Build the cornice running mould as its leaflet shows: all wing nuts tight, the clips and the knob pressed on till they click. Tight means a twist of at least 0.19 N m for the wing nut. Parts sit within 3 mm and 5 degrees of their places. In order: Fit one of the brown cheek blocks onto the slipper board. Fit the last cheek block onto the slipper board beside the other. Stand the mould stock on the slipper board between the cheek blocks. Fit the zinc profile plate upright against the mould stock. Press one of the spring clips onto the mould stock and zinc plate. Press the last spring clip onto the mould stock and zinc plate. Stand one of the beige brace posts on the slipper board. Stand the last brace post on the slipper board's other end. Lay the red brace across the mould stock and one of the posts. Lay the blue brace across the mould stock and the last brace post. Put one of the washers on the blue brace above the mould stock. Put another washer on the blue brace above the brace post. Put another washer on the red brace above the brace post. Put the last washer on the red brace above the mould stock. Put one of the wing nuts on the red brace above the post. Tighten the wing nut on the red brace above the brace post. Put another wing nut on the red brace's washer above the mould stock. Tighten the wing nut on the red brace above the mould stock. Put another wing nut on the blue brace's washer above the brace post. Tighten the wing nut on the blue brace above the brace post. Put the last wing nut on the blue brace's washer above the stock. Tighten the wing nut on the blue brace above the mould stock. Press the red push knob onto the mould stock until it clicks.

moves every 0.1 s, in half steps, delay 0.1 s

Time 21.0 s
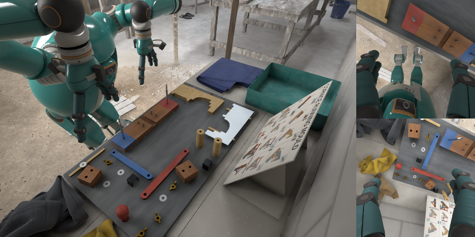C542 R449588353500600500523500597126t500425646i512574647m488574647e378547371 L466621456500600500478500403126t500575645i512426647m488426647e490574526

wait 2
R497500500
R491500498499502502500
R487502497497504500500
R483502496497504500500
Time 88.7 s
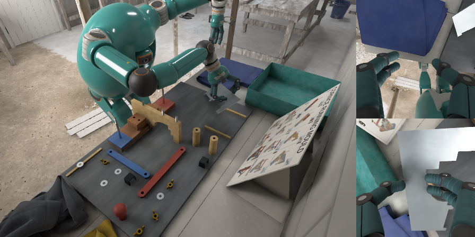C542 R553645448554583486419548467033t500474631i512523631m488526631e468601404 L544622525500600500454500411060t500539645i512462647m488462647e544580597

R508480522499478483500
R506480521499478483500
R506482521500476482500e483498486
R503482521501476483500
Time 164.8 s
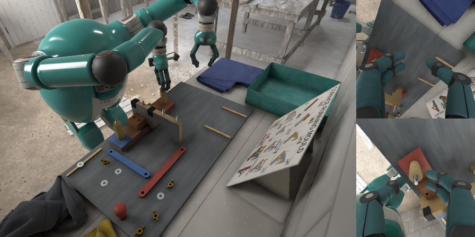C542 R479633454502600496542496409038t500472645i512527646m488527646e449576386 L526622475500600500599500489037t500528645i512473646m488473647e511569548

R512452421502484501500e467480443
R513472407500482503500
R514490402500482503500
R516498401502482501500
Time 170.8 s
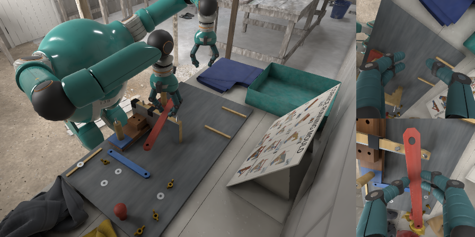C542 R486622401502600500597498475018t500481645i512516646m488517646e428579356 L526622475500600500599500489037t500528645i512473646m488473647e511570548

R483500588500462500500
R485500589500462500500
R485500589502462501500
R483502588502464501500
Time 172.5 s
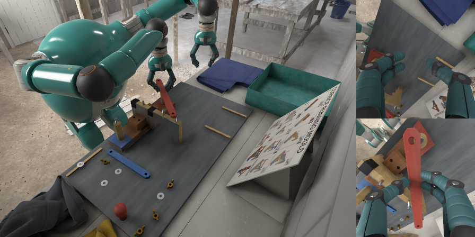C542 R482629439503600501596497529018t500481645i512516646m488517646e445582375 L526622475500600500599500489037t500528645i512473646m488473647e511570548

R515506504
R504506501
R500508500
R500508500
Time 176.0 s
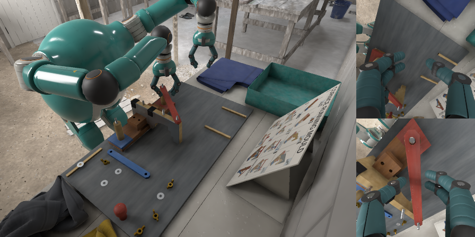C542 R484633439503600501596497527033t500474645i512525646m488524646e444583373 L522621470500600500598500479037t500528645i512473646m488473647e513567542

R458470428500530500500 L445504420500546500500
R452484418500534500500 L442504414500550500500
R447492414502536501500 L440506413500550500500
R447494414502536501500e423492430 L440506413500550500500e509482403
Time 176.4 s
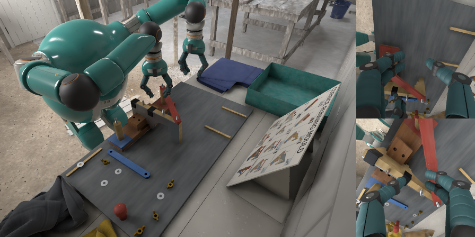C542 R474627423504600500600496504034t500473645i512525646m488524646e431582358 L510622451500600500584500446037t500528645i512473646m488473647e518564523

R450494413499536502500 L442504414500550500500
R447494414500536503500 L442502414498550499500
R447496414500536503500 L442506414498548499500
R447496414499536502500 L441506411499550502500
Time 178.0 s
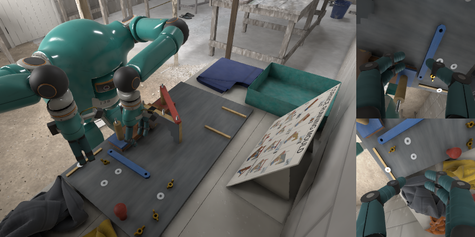C542 R428623347501600501548500412034t500473645i512525646m488524646e353578341 L460646379500600501457500410037t500528645i512473646m488473647e490582444

R464502441499524502500 L472548456497524500500
R475504458499516502500 L487540478497512500500
R488502480499510502500 L498524493
hold
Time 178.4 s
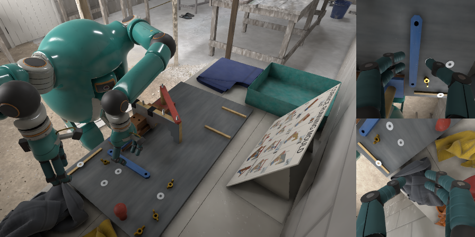C542 R421623335500600500533500405034t500473645i512525646m488524646e348577343 L455656371500600500444500417037t500528645i512473646m488473647e484588439

hold
hold
L499514504501500498500t500499500i500501500m500502500
L499530507504500498500t500495499i500504499m500504499
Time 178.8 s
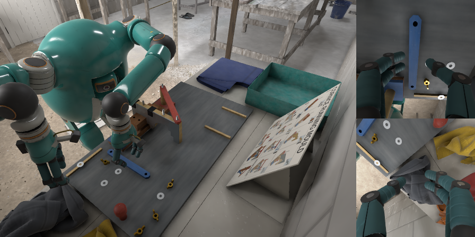C542 R420623335500600500532500405034t500473645i512525646m488524646e348577343 L455657371500600500444500417037t500527645i512473646m488473647e484588439

L500538506t500499500i500501500m500501500
L502536501501500498500t500501500
L502528501t500503501e497508497
L500520500
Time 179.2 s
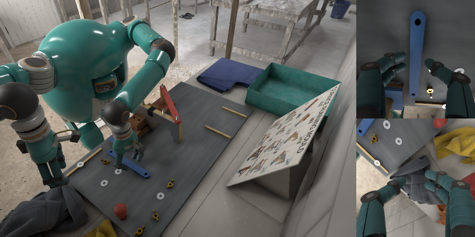C542 R421623335500600500532500405034t500473645i512525646m488524646e348577343 L455665372501600502444502417035t500527645i512474646m488474646e483592438

L500514500m500499500
L500512500
L500508500
hold
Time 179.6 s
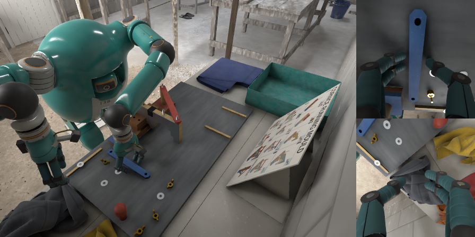C542 R420623335500600500532500405034t500473645i512525646m488524646e348577343 L455666372501600501444502417036t500527645i512474646m488474646e483593438

hold
L502504501
Lt500497500i500503500m500504500
Lt500489500i500511500m500512500
hold
L500504503t500494500i500503500m500503500
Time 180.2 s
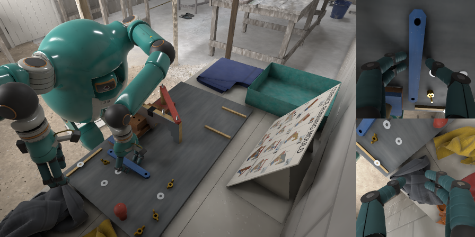C542 R420623335500600500532500405034t500473645i512525646m488524646e348577343 L455666372501600501444501417028t500525646i512479646m488479647e483593438

Lt500491497i500505498m500506498
Lt500485494i500509496m500510496
Lt500480492i500514495m500515495
hold
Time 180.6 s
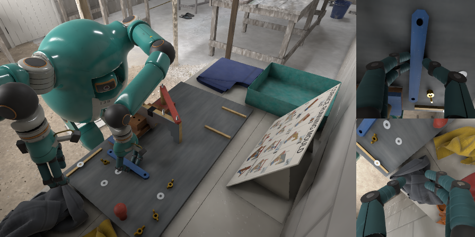C542 R420623335500600500532500405034t500473645i512525646m488524646e348577343 L455666372501600501444501417019t500520645i512483645m488483646e483593438

hold
L502484501m500513495
L500460503500502500500
L500436503500508500500
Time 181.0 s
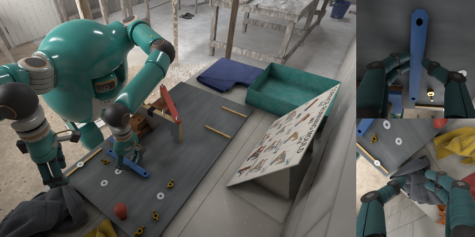C542 R421623335500600500532500405034t500473645i512525646m488524646e348577343 L455662372501600501443502418018t500519645i512484646m488484646e483590439

L499422507501516498500
L499414510503520500500
L501410511502524501500
L501410511500528500500
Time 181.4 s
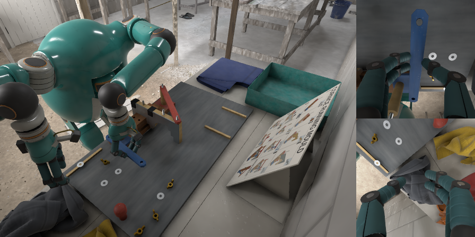C542 R420623335500600500532500405034t500473645i512525646m488524646e348577343 L455644374501600502432502427018t500519645i512484646m488484646e484581441

L500414513500530500500
L500432516502534501500
L501452517500540500500
L500470518500544500500
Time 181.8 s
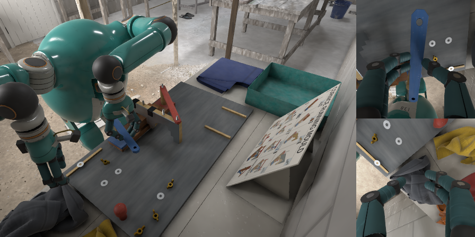C542 R420623335500600500532500405034t500473645i512525646m488524646e348577343 L455629377502600501415502447018t500519645i512484646m488484646e486573444

L502482520501544498500
L501490517503542500500
L501494517502542501500
L503498518500542500500
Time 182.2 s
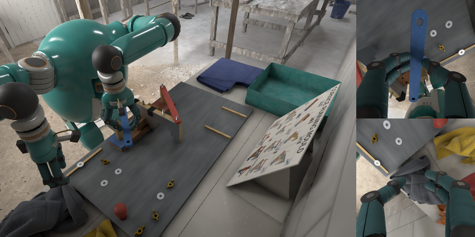C542 R420623335500600500532500405034t500473645i512525646m488524646e348577343 L456626381502600501402502478018t500519645i512484646m488484646e489572446

L502498520500542500500
L500496518502544501500
L500496518502544501500e512496510
L503498518500542500500
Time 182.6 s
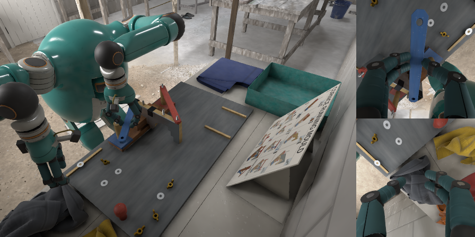C542 R420623335500600500532500405034t500473645i512525646m488524646e348577343 L456625385502600500401502511018t500519645i512484646m488484646e493572449

L503498518500542500500
L500498518502542501500
L500496518500542500500
L502498520500544500500
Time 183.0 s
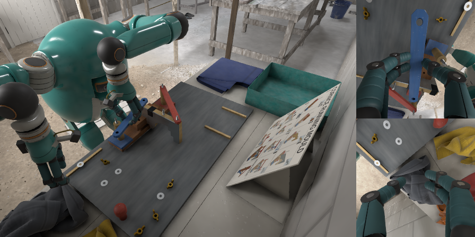C542 R421623335500600500532500405034t500473645i512525646m488524646e348577343 L456625389502600499409502542018t500519645i512484646m488484646e496573451

L503498518500544500500
L501496517500542500500
L500498518502542501500
L500498518503542500500
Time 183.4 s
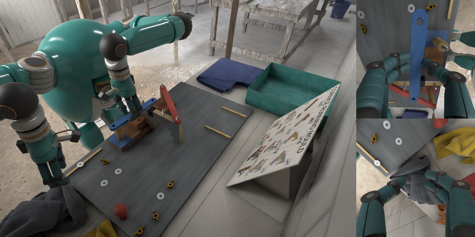C542 R420623335500600500532500405034t500473645i512525646m488524646e348577343 L456624393501600498428502569018t500519645i512484646m488484646e499574454

L503498518501542498500
L503500518500544500500
L501502517500542500500
L501506517500540500500e512506510
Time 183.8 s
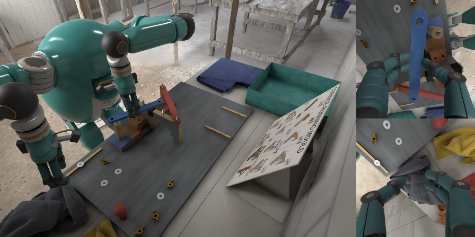C542 R421623335500600500532500405034t500473645i512525646m488524646e348577343 L457624397501600498454502589018t500519645i512484646m488484646e502576456

L500512516502536501500e512508510
L501520511502526501500e510514506
L502526507500516500500e509516502
L500516503e504508501
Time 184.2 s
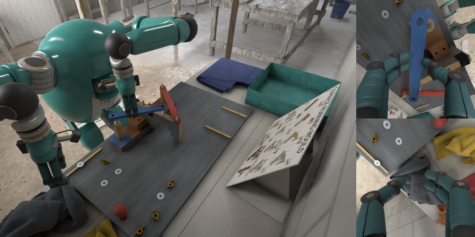C542 R421623335500600500532500405034t500473645i512525646m488524646e348577343 L457628400500600498474502596018t500519645i512484646m488484646e504578457

L499506502500502500500e502500501
hold
hold
L499502510500498500500
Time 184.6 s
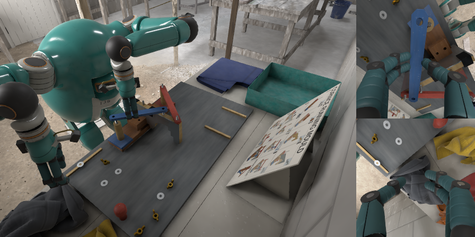C542 R420623335500600500532500405034t500473645i512525646m488524646e348577343 L457629400500600498475502597018t500519645i512484646m488484646e504578457

L497506519
L496508523499498502500
L498508521499498502500
L500508513
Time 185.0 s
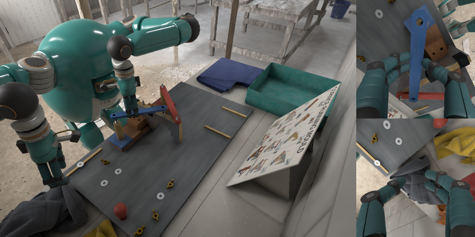C542 R421623335500600500532500405034t500473645i512525646m488524646e348577343 L457630404500600497473503596018t500519645i512484646m488484646e507579460

L500506503
L500506500
L500508500
L500512500t500483494i500513495m500514494
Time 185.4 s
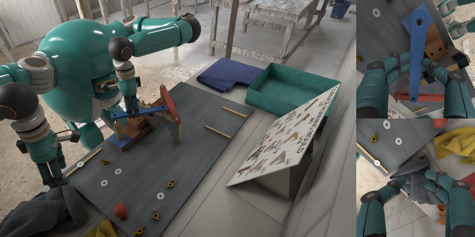C542 R420623335500600500532500405034t500473645i512525646m488524646e348577343 L457632405500600497473503596018t500519645i512484646m488484646e507580460

L500514500
hold
hold
hold
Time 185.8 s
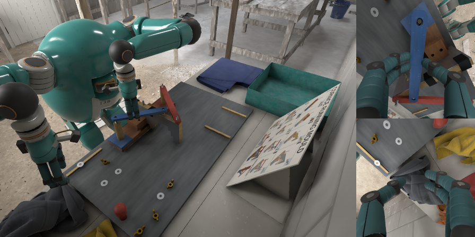C542 R421623335500600500532500405034t500473645i512525646m488524646e348577343 L457634405500600497473503596018t500519645i512484646m488484646e507581460

L500508500
L500516500
L500518500
L500516500
L500512500
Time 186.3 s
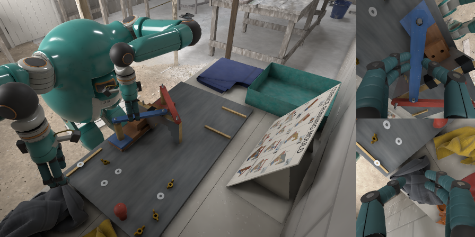C542 R421623335500600500532500405034t500473645i512525646m488524646e348577343 L457637405500600497473503596018t500519645i512484646m488484646e508583460

L500508500
L500504500
L500502500
hold
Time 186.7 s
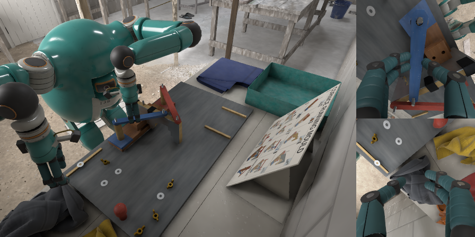C542 R421623335500600500532500405034t500473645i512525646m488524646e348577343 L457638405500600497473503596018t500519645i512484646m488484646e508584460

hold
Lt500491497i500507498m500507498
Lt500501500i500501500m500501500
Lt500502500i500499500m500499500
Lt500503500i500497500m500497500
Lt500503500i500496500m500496500
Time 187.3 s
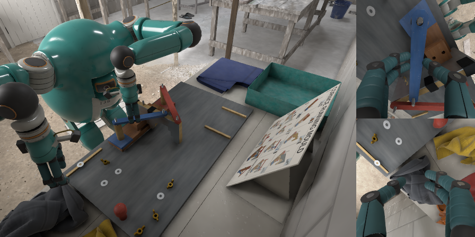C542 R420623335500600500532500405034t500473645i512525646m488524646e348577343 L457638405500600497473503596023t500522645i512482646m488482646e508584460

Lt500504500i500494500m500494500
Lm500494500
Li500496500
hold
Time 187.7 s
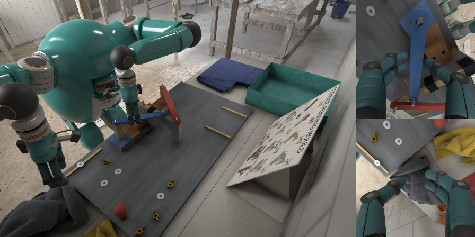C542 R420623335500600500532500405034t500473645i512525646m488524646e348577343 L457638405500600497473503596032t500526646i512477646m488476646e508584460

Li500498501
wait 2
L500490500
L500482500
L500486500
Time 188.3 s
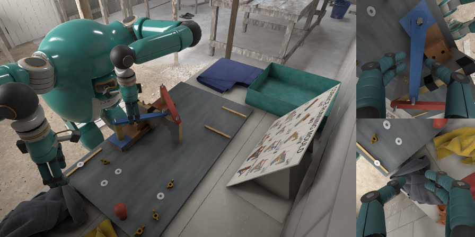C542 R421623335500600500532500405034t500473645i512525646m488524646e348577343 L456636405500600497473503596034t500526645i512475647m488475646e507583460

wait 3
Lt500503501i500498501m500497501
Lt500514504i500486503m500486504
Lt500532504i500469503m500468504
Lt500540501i500462501m500462501
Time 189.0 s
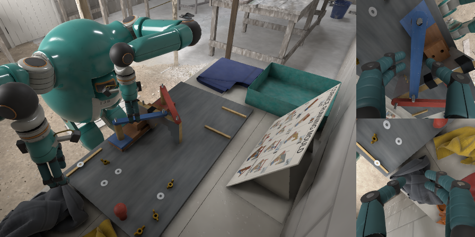C542 R420623335500600500532500405034t500473645i512525646m488524646e348577343 L457636405500600497473503596048t500533648i512468649m488468649e507582460

Lt500535497i500464497m500464497
Lt500520496i500477496
Lt500511496
Lm500496498
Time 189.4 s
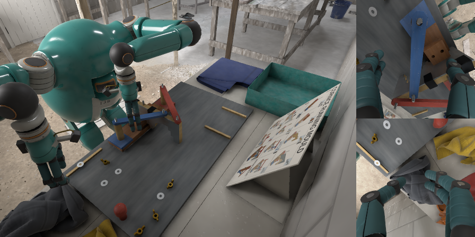C542 R420623335500600500532500405034t500473645i512525646m488524646e348577343 L456636405500600497473503596126t500572647i512429648m488428648e507582460

Lt500503499
L498492496t500492499i500508499m500508499
L496480489t500487500i500512499m500511499
L493472481500498500500m500511500
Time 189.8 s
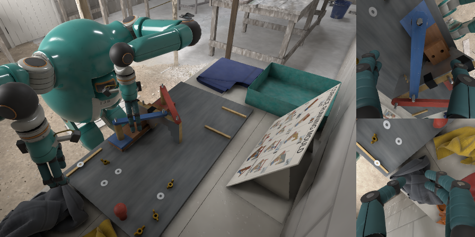C542 R421623335500600500532500405034t500473645i512525646m488524646e348577343 L456635404500600497473503596122t500571646i512431647m488431647e507581459

L491474474t500491500i500510500m500511500
L489482467t500493500i500512500m500512500
L487490463t500494500i500512500m500512500
L487496460500498500500t500494500i500512500m500511500
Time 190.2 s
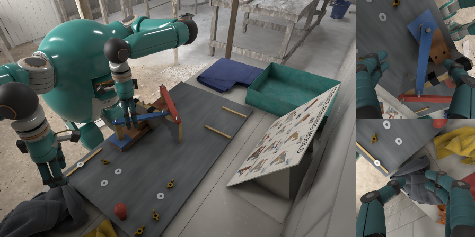C542 R421623335500600500532500405034t500473645i512525646m488524646e348577343 L454630398500600498472502596096t500559646i512445647m488445647e502579454

L487500460t500494500i500512496m500512496
L487506460t500493500i500512492m500512492
L488512461500498500500t500492500i500513486m500513487
L488516464t500491497i500512487m500512487
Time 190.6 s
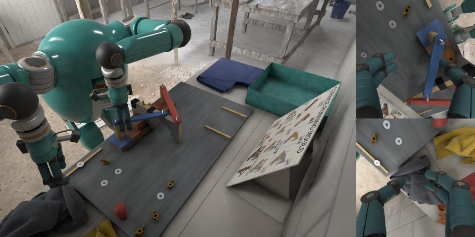C542 R420623335500600500532500405034t500473645i512525646m488524646e348577343 L451630389500600498471502596073t500551646i512461641m488461642e495580448

L487520466t500491494i500511491m500511491
L489524467t500491491i500509497m500510496
L490528471t500489488i500504499m500503499
L491532474500498500500t500488489i500504500m500504500
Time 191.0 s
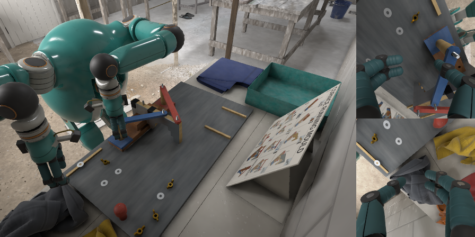C542 R420623335500600500532500405034t500473645i512525646m488524646e348577343 L449635382500600499471501596048t500540639i512474631m488474631e490583443

L492532475t500490493
L492532475t500493497
L492532475t500495499
L492534475t500505503i500502499m500502499
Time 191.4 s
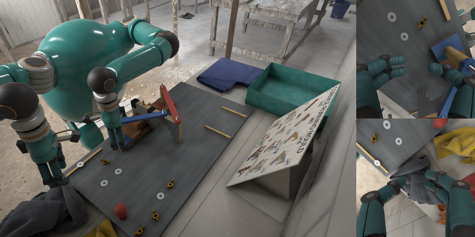C542 R421623335500600500532500405034t500473645i512525646m488524646e348577343 L447642376500600499470501595034t500528630i512476631m488476631e485587440

L492534475500498500500t500498500i500501500m500500499
L492532475i500499500
L492532475t500495498i500499500m500499500
L491534477
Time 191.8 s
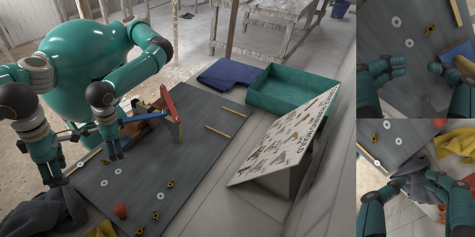C542 R421623335500600500532500405034t500473645i512525646m488524646e348577343 L445650371499600500469500595032t500526630i512477630m488477630e479591436

L491534477
L494534482
L496536489
L500528494
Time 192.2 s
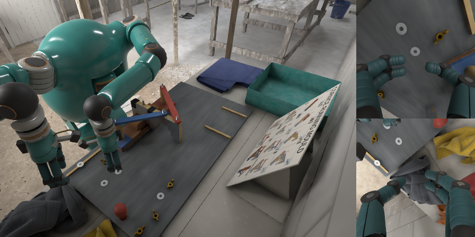C542 R420623335500600500532500405034t500473645i512525646m488524646e348577343 L443658367499600500469500595031t500525629i512476630m488476630e474596434

hold
L500502500
hold
hold
